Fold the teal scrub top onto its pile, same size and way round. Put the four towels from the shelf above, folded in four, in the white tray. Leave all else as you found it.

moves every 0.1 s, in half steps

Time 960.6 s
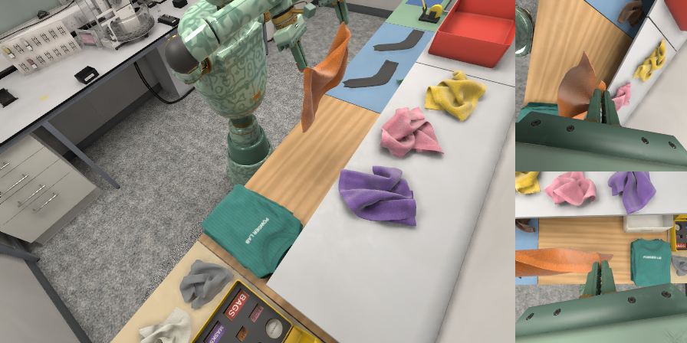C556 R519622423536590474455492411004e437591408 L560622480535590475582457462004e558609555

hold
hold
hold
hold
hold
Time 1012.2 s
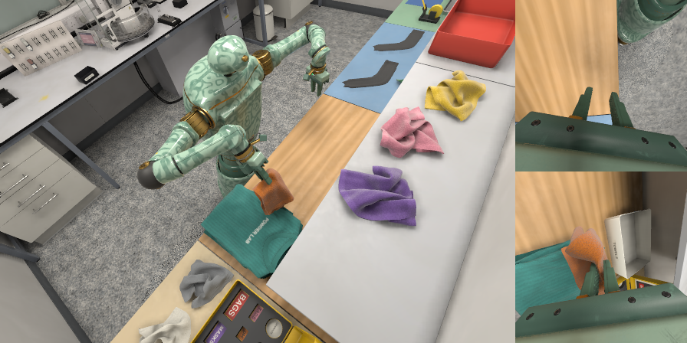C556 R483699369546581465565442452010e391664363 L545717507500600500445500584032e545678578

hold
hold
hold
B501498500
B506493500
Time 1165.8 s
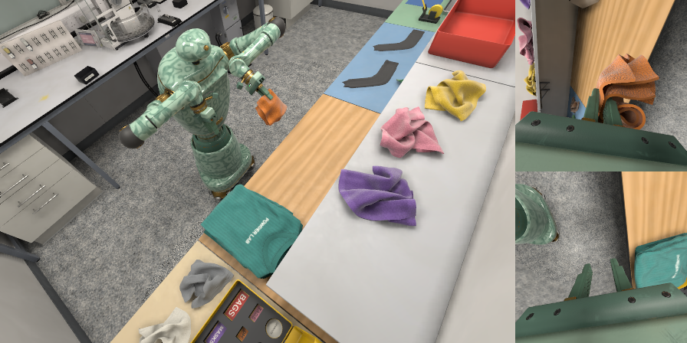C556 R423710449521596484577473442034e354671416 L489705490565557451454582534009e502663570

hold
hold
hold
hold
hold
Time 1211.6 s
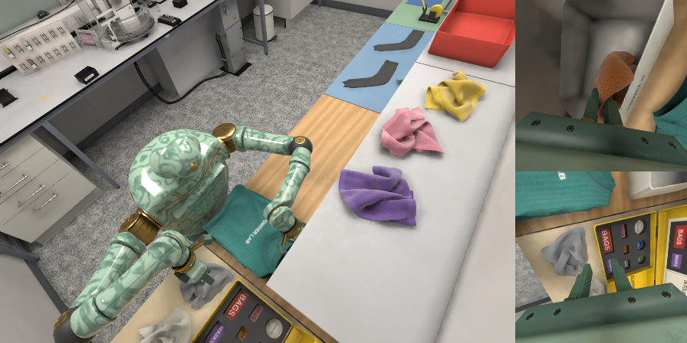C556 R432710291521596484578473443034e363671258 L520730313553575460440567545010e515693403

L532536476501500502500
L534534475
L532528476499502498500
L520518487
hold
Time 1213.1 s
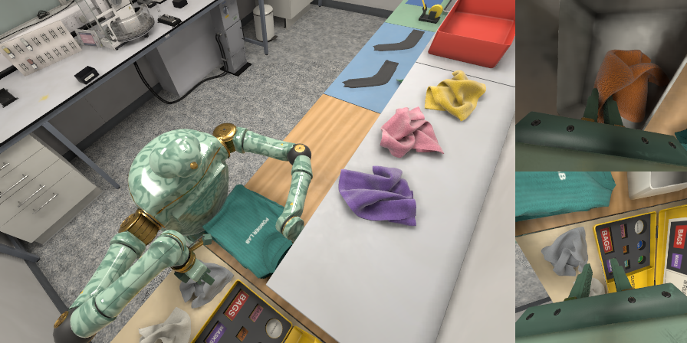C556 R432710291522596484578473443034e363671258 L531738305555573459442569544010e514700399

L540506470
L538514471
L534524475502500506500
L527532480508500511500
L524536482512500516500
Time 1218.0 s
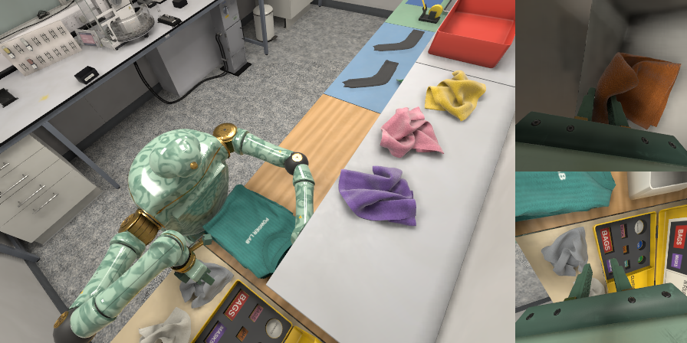C556 R432710291522596485578474443034e363671258 L547737293565559451453581535022e510704392

L468464527494500492500e515482526
L468462524494500492500
L470462523494500492500
L481478514
L492492506499500498500
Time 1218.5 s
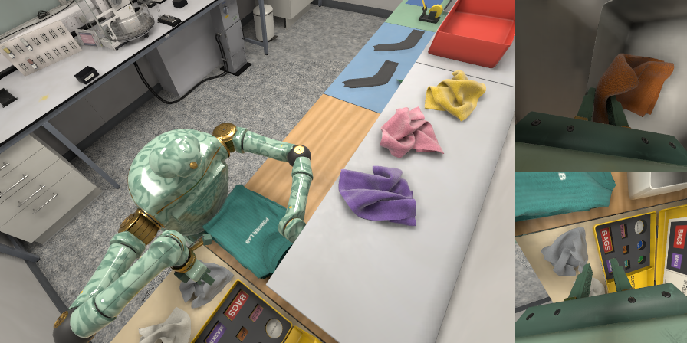C556 R432710291522596484578473443034e363671258 L539729298568552448459586531022e513700398

hold
hold
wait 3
L500498500500500500490
L500498500500500500490
L498498501500500500490
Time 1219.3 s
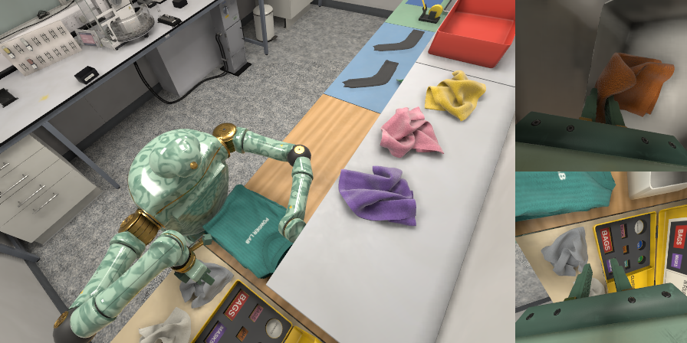C556 R432710291521596484578473443034e363671258 L540729298568552449459586531014e513700398

L498500501500500500493
L498500501499500498493
L500498500499500498493
L500498500500500500494
L500498500500500500494
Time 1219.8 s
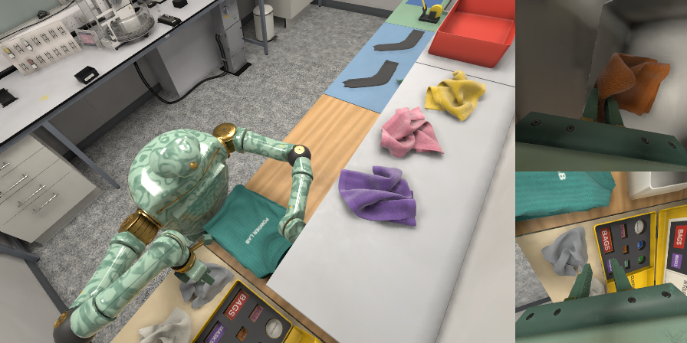C556 R432710291521596484578473443034e363671258 L540729298568551448459586531012e513700398

L498498501500500500494
hold
hold
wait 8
L482486513
L466474525501498502500
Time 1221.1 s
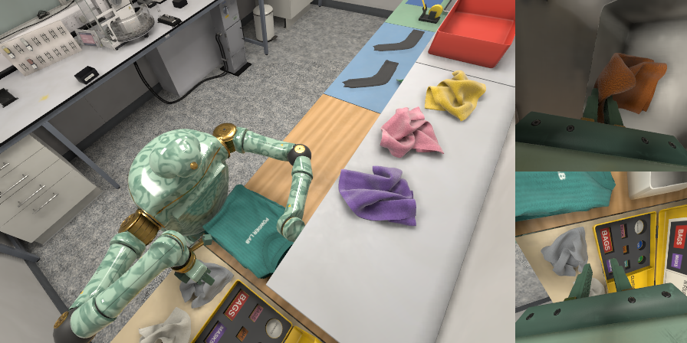C556 R432710291521596485578474443034e363671258 L537728300568551448459586531011e514700399

L459466533502498503500
L458468531
L457476532505500506500e505476514
L453482535506500508500e505474514
L452486536507500510500e503478510
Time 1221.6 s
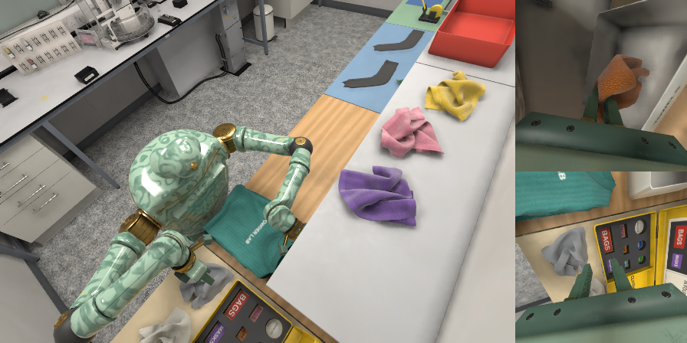C556 R432710291521596485578474443034e363672258 L526721309566556450455583534011e515695403

L452486536508498511500e502474513
L450494537512500516500
L452504536514500519500
L463516527516498521500
L478526517516498521500
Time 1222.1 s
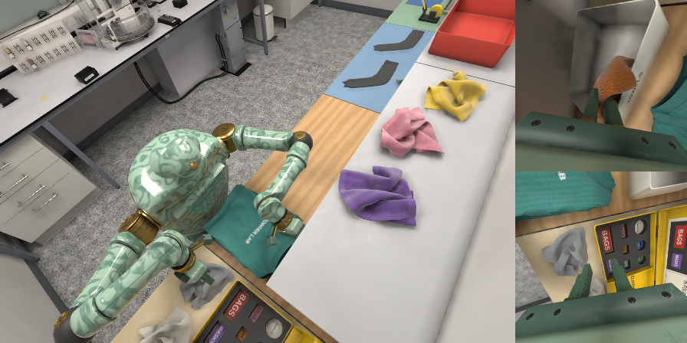C556 R432710291521596484578473443034e363671258 L516722317558569456445573541011e515689405

L502532499511500514500
L524534482
L534536475502500503500
L535536474
L535536474501500502500
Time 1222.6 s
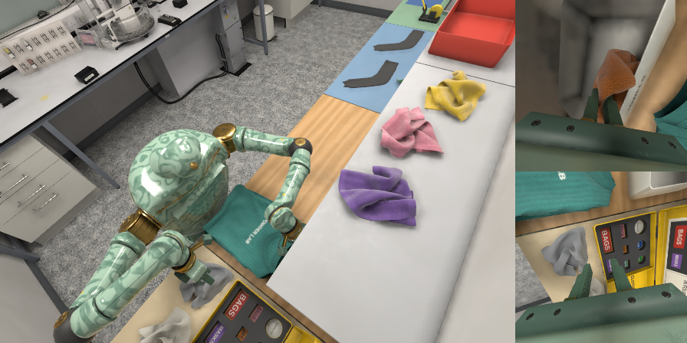C556 R432710291521596484578473443034e363671258 L521731312553575461440566545011e515695402

L535536474
L537528473496500498500
L540520470495500494500
L543514468494500492500
L545510467494500492500
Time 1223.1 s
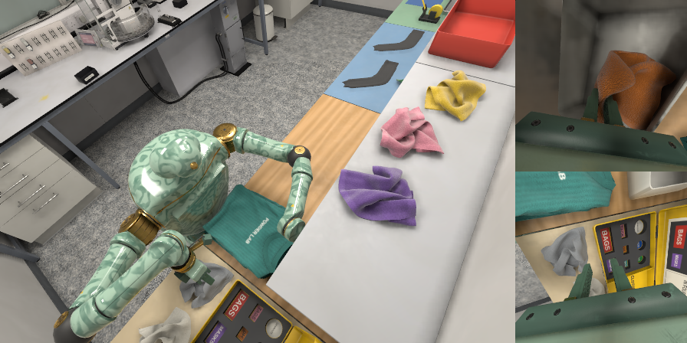C556 R432710291521596484578473443034e363671258 L533738303556572459443570543011e513702398

L542516469499500498500
L537526473504502505500
L534536475510500513500
L530542477513500518500
L529544478512500516500
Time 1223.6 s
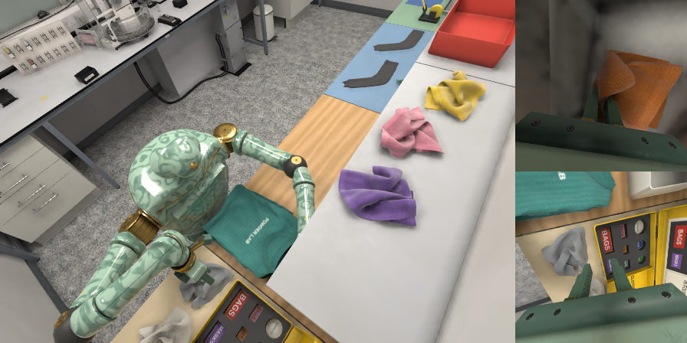C556 R432710291521596484578473443034e363671258 L542747296549579464437561548011e509705390

L529542478508500514500
L529542478506500511500
L529538478506500508500
L518522487
L504508495
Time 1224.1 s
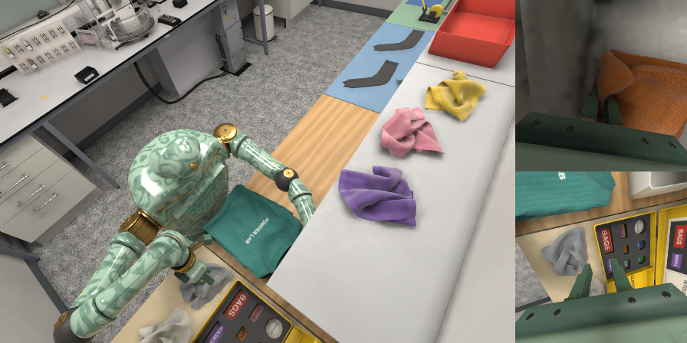C556 R432710291521596484578473443034e363671258 L549755291544584467433554550011e500708378

hold
hold
hold
L506492498500500500540
L511482494499500498540
L513482490494502499539
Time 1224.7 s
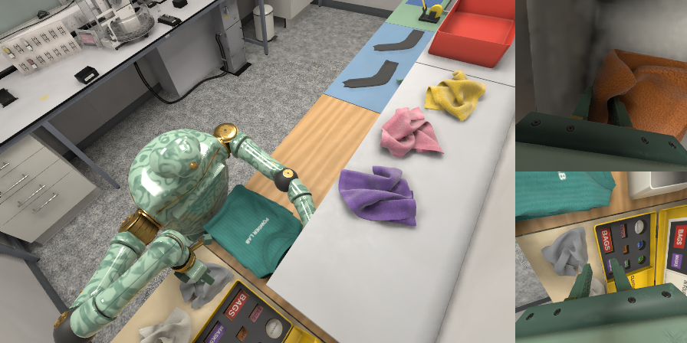C556 R432710291521596484578474443034e363671258 L550754291544583467433555550047e500707377

L510486490492504499500
L508492494
hold
L500498500
hold
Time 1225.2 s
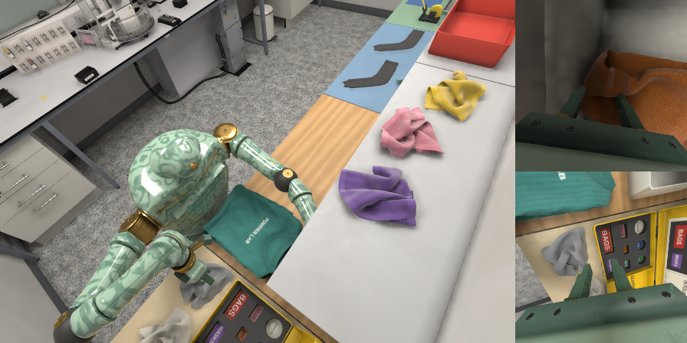C556 R432710291521596484578473443034e363671258 L552752289544582463435557549056e499707376

hold
hold
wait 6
L498480501494498489500
L495460504488496477500
L487450510485498474500
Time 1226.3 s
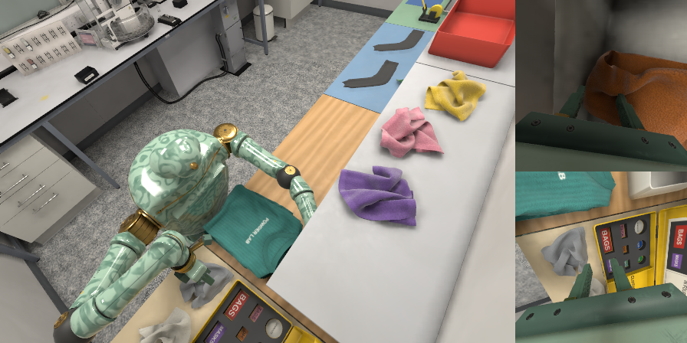C556 R432710291521596485578474443034e363671258 L551748290551576461439564546056e503706381

L479450516485498476500e537484553
L473450520484500479500
L468450524486500481500
L465452526488500484500
L465452526489500486500
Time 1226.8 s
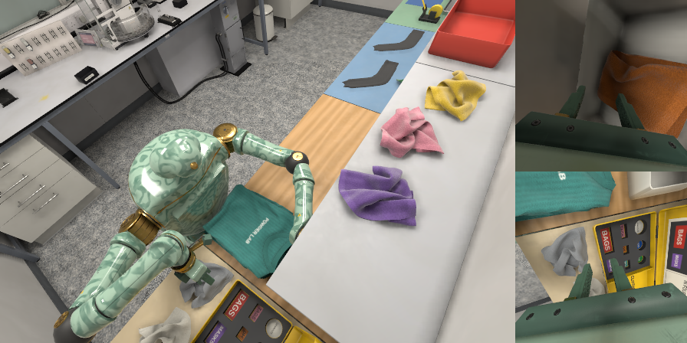C556 R432710291521596485578474443034e363672258 L545737294563561453451579537056e512703394

L465452526490500487500
L466454525492500489500
L478472514495500494500
L492490506
hold
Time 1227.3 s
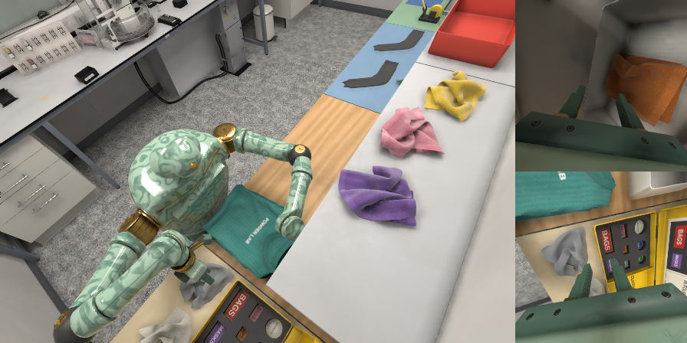C556 R432710291522596485578473443034e363672258 L537727300569552449459586531056e514701399

L500498500500500500500
L495494504500500500476
L470480523501500502500e504484512
L442464543502500503500e508472521
L426454555504500505500e508466524
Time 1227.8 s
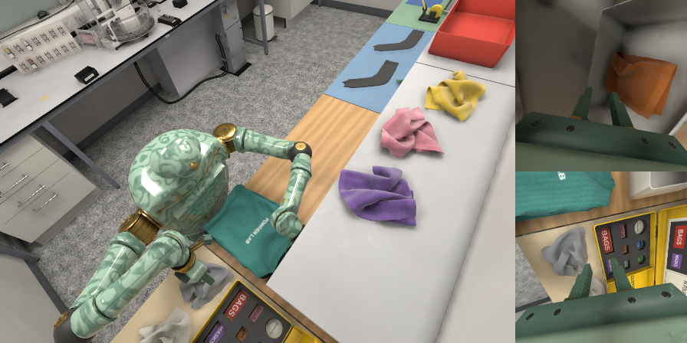C556 R432710291521596484578474443034e363671258 L531724304568553449458585532032e515698402

L426456558505500506500e506462521
L432454563508498511500
L436456568511498514500
L439454573513500518500
L443456575514500519500
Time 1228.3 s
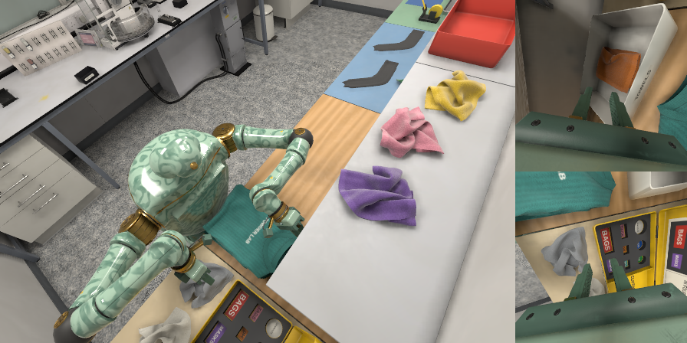C556 R432710291521596485578474443034e363671258 L514712321562563453450578538032e516686409

L451464581518500521500
L460472587521500524500
L469478593522498529500
L473480595522498529500
L473480595522500529500
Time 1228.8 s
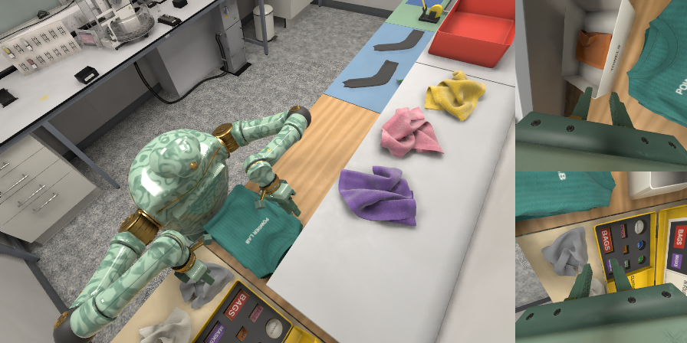C556 R432710291522596485578474443034e363671258 L504706342548580464436560548032e515673424

L474482589520500527500
L483488558514500519500
L492496523
hold
hold
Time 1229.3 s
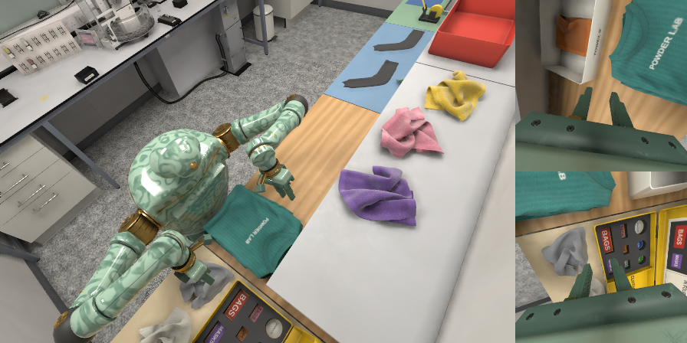C556 R432710291521596485578474443034e363671258 L500703356535590473428544554032e514670434

hold
hold
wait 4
B500504500
B499511500
B498519500
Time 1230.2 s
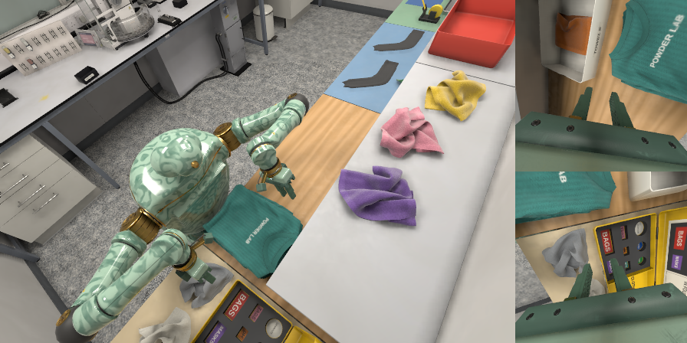C556 R433711292522596485578474443034e364671259 L501703357535590474428544554032e515670435

B497526500
B496532499
B496537499
B496543499
B495548500
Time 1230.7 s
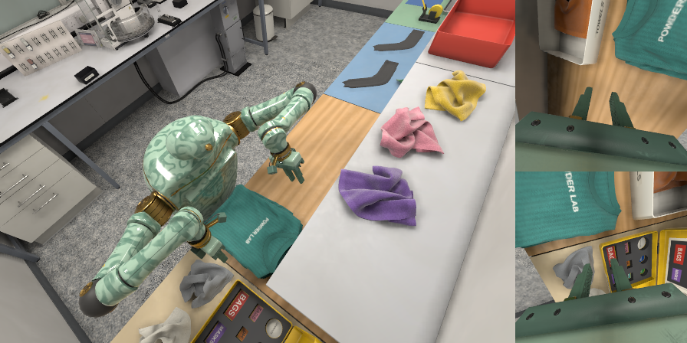C556 R441710308522596485578473443034e373671275 L510703373535590474428544554032e524670450

B494553500
B494557500
B494560499
B493562499
B493563499
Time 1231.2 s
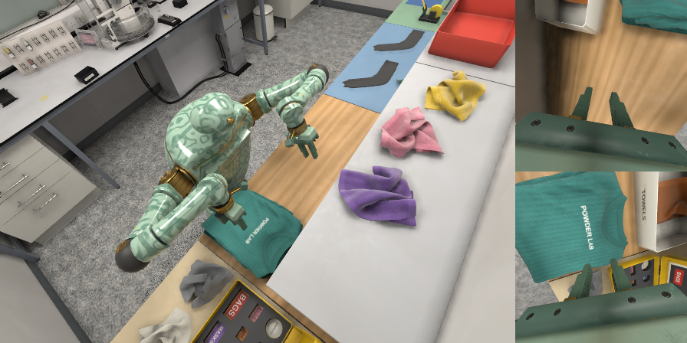C556 R458710337521596484577474443034e388671301 L527703402535590473428544554032e539670476

B493564499
B493564499
B493564499
B494562499
B494559500
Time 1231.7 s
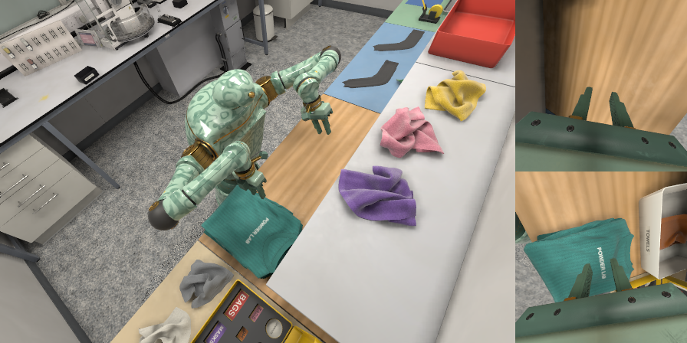C556 R475710366521596484577473442034e405671330 L544703431535590473428544555032e557670505

B494555500
B494552499
B495548499
B496542500
B496536500
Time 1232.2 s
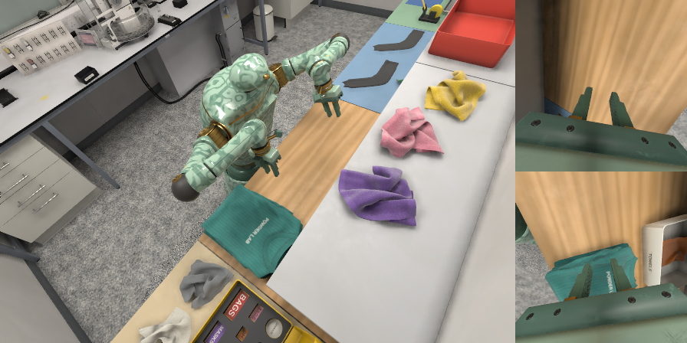C556 R488710388521596484577473442034e418671353 L557703453534590473429544555032e570670528

B497530500
B497524499
B498517500
B499510500
hold
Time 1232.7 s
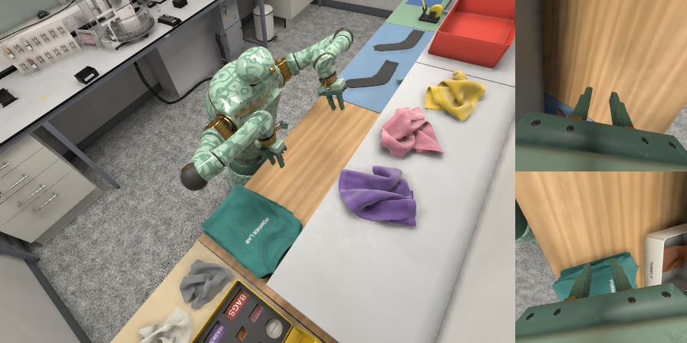C556 R493710397521596484577473442034e424671363 L562703461534590473429544555032e576670538

hold
hold
hold
hold
R498496501 L498496501
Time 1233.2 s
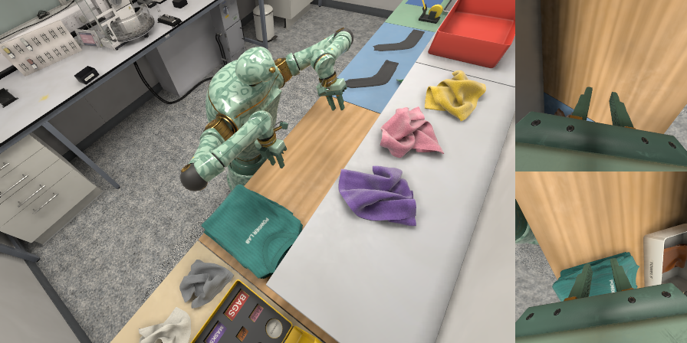C556 R493710396521596484577474442034e424671363 L562703461534590473429544555032e576670538

R498486501e500496500 L497486502e492478506
R497470502499500498500e501484502 L497470502e484456512
R495456504e498470504 L497454502499500498500e479442516
R495446504e498460507 L495444504e478438514
R498444501e497456510 L497442502e478440511
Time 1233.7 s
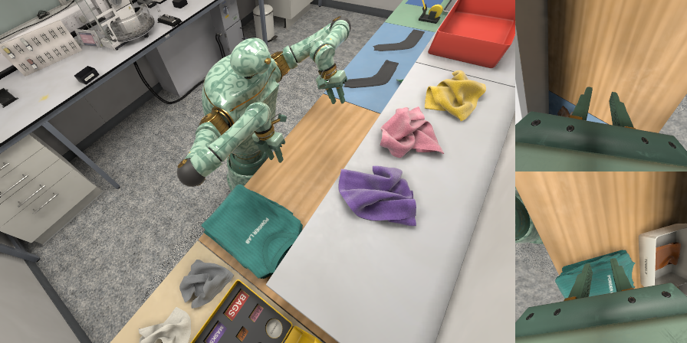C556 R492700397522596484577473442034e424666364 L561692461535590473429544555032e572658540

R502450499e497460510 L500450500e482448509
R500464500e498468507 L500464500e488462507
R498468501e496470505 L500470500e491466504
R500462503e495464506 L500464500e489460506
R500458500e496462508 L498458501e489456506
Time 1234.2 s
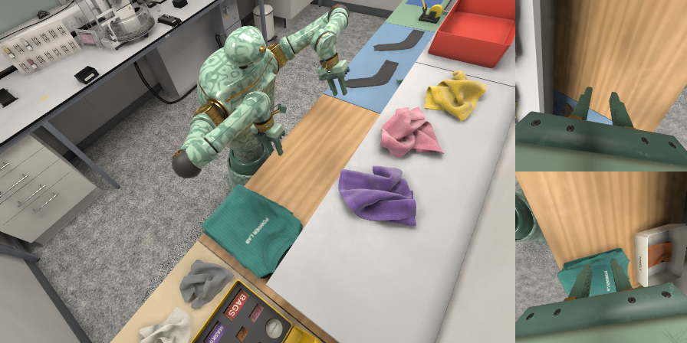C556 R492689397522596484577473442034e423656366 L561682461535590473429544555032e568646542

R500458500e496460508 L498458501e488456504
R502460499e498460507 L502460499e488456504
R502468499e496464505 L502468499e491460504
R502480499e498476504 L502482499501500502500e494472502
R500494500501500502500
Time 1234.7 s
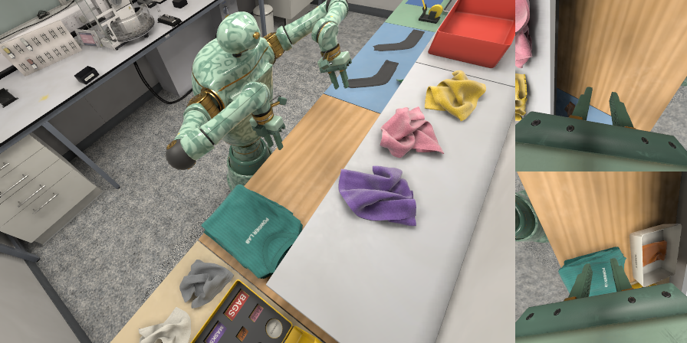C556 R493681396522596484577473442034e422647368 L562674461534590473429543555032e566636543

hold
hold
hold
hold
R519488486500512493500
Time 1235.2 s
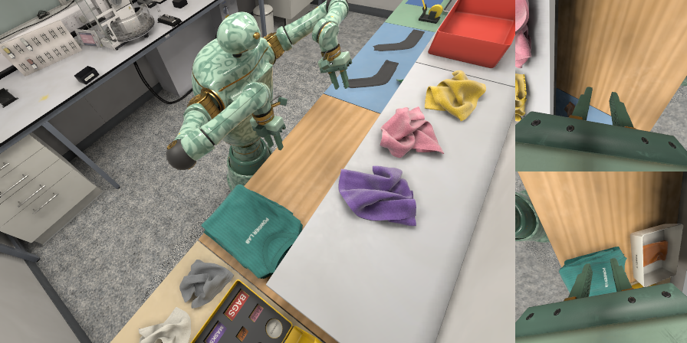C556 R493682396521596484577474442034e422647368 L562674461534590473429543555032e566636543

R542480469502524486500
R552476459502530483500
R550476460502532483500
R550476460501532484500
R550476460500532483500
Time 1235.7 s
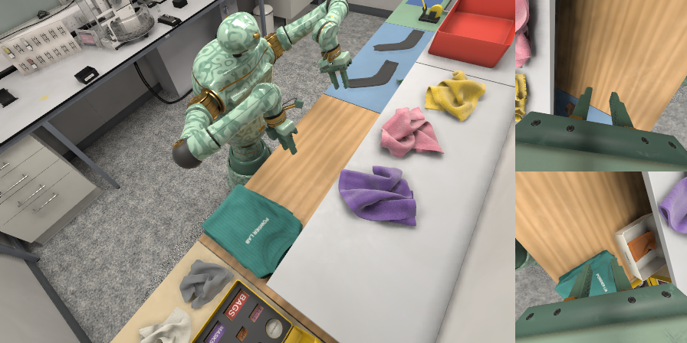C556 R505676386529594480556466424034e427646368 L562674461534590473429544555032e566636543

R550476460501530482500
R549476461502530483500
R544476465504530482500
R539478469506530481500
R534478469508528481500
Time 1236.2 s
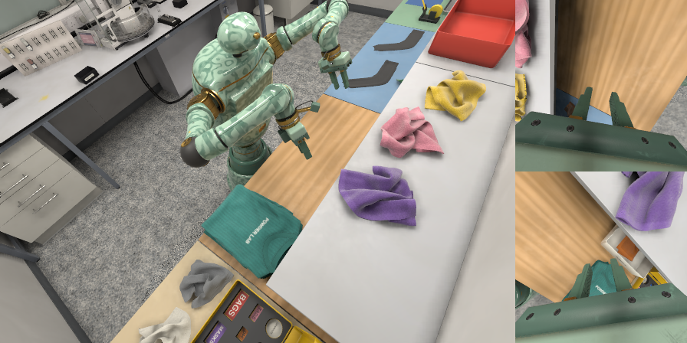C556 R518670376537589474524463410034e433646369 L562674461534590473429543555032e566636543

R531478472508526481500
R531480474508526481500
R531480474510528480500
R532478473509528478500
R528480474508526481500
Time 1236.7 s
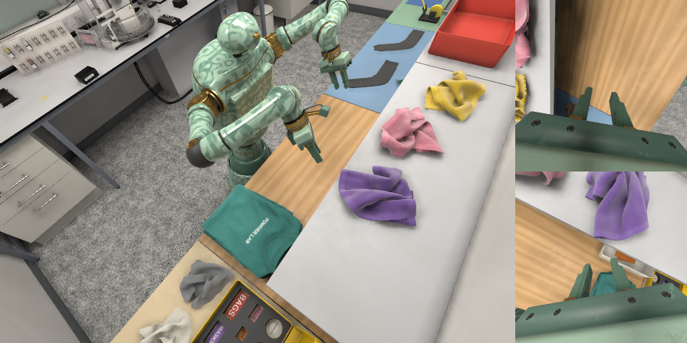C556 R526665369545585471497469405034e437648369 L562674461534590473429543555032e566636543

R516488485504516489500
hold
hold
hold
R524510492509508506504
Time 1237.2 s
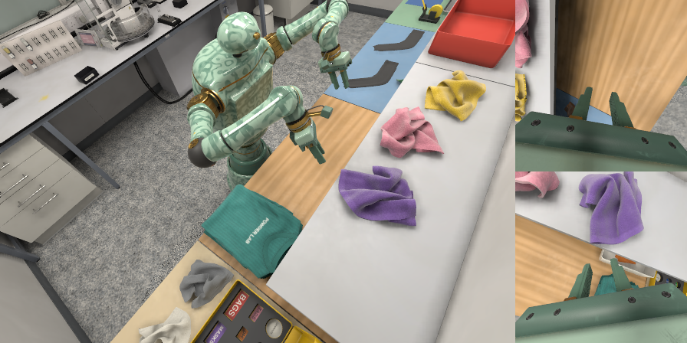C556 R528664367547583470489471405034e438648369 L562674461534590473429543555032e566636543

R552522486518516514500
R565530484520520517500
R565528484519522518500
R561528485519522518500 L498498501
R558526487518520517500
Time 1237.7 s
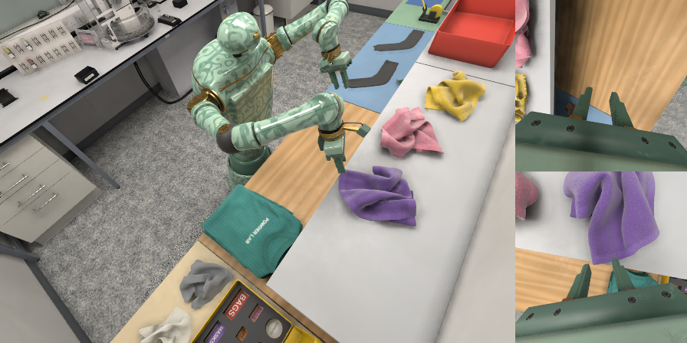C556 R545671362527594480474487404038e460645379 L562674461534590473429544555032e566636543

R543528491513514510500
R526528495508510507500
R509528496
R502526499
R500526500
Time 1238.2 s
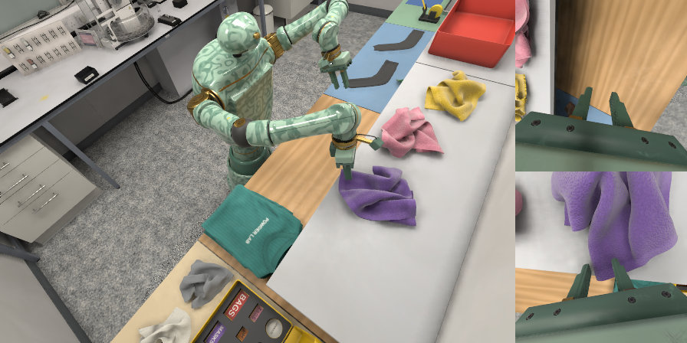C556 R550679361522596484469491405038e471647385 L562674461534590473429544555032e566636543

R498524501
R498514501
R498506501
hold
hold
R500504500503500500462
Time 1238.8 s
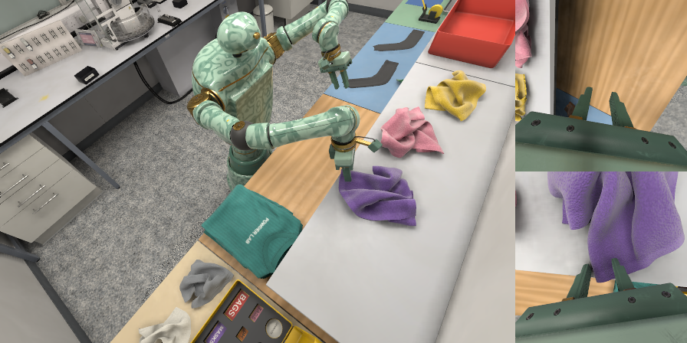C556 R550681361522596483469490405039e470649384 L562674461534590473429543555032e566636543

hold
hold
hold
hold
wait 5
R490478507502502499500 L505506514497488510500
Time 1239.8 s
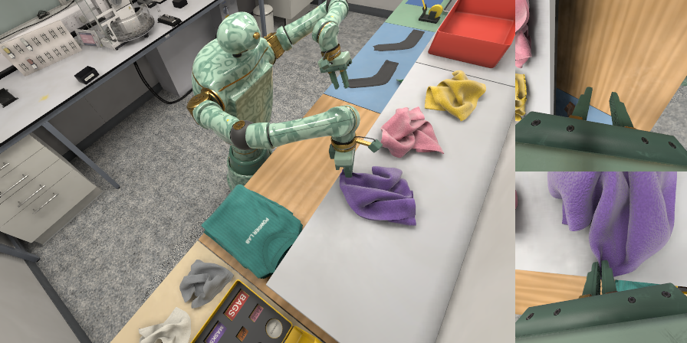C556 R549680361522596483469491405005e470649384 L562674461534590473428543554032e566636543

R480446513505504496500 L509512528494478519500
R473426518504504495500 L509512536492474523500
R468424524504504495500 L509512536492472523500
R462430529504504495500 L511514534492472523500
R458438534504504495500 L509514533492472523500
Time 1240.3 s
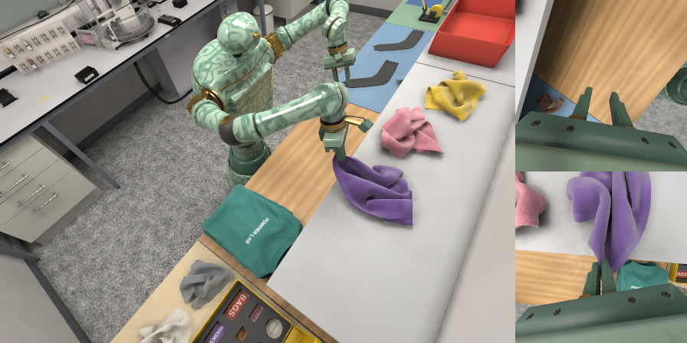C556 R543664366526595485465495406005e463640382 L565678469522594474411530534032e566640553

R457440539504504495500 L508514534492472523500
R455438541502504493500 L508512534492472523500
R455438541502504493500e467478492 L511512534492474523500
R457442542504506495500 L509512533492474523500
R461456551503508498500 L509514533492472523500
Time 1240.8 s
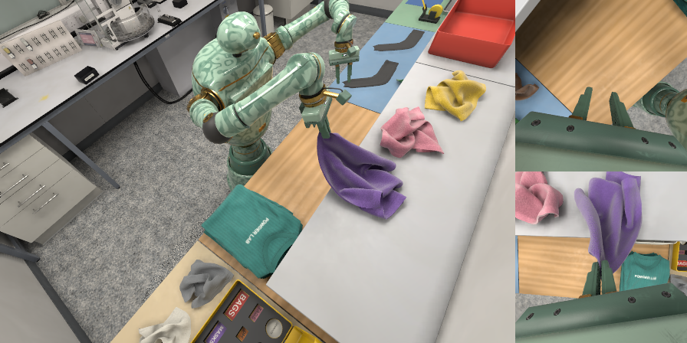C556 R530647377531594486460500408005e453634380 L568682478507595470401509506032e565645564

R465470561500508500500 L509514533492472523500
R467478567500508500500 L509512533492474523500
R467478567500508500500 L511510532492474523500
R466478565501510502500 L511512532494472522500
R472480566501510502500 L511512532494472522500
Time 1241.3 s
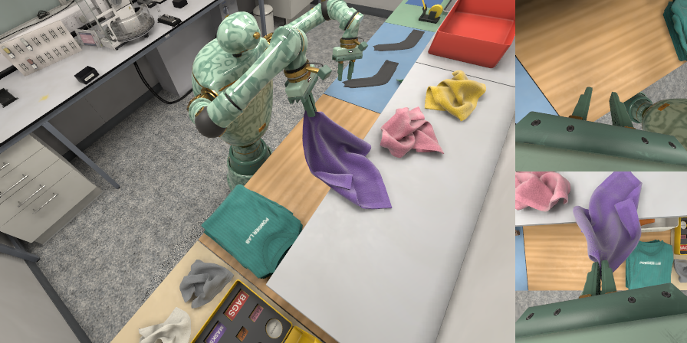C556 R523642393530594483454499411005e449628381 L570684486496593465402490483032e563652574

R490494570501510502500 L508512531492474523500
R509508573502512503500 L511510532492474523500
R525518574502512503500 L511510532492472523500
R531522574502514503500 L511512532492472523500
R532526576502514503500 L510512530492474523500
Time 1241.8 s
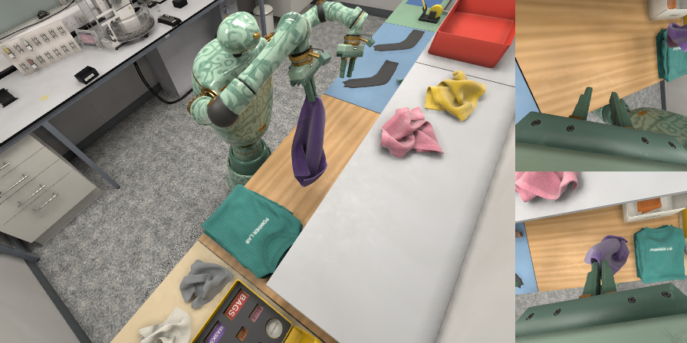C556 R527645414526595481444499417005e457626388 L574688495485588455415465460032e558658584

R530524570503512500500e557510533 L510510527494476522500
R519514543502508499500 L506506518496484515500
R506504515
hold
hold
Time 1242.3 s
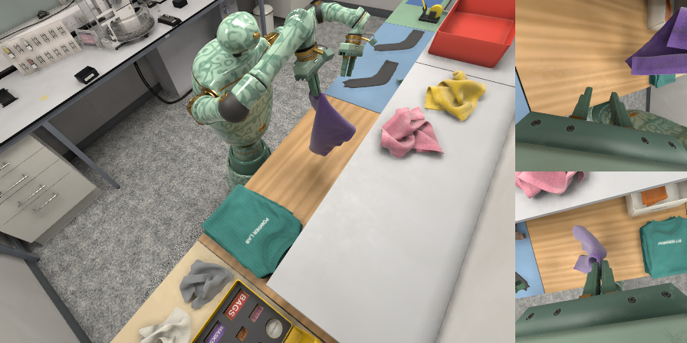C556 R530647422525595481440500420005e465627393 L575689497482585451423457453032e556661588

hold
hold
hold
hold
hold
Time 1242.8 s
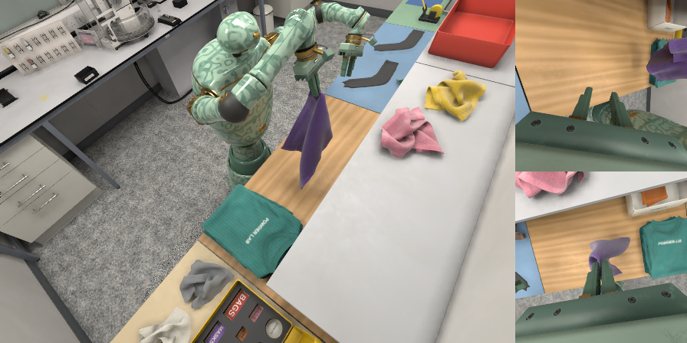C556 R530647422525595481440500420005e465627393 L575689497482585451423457453032e556661588

hold
hold
hold
hold
hold
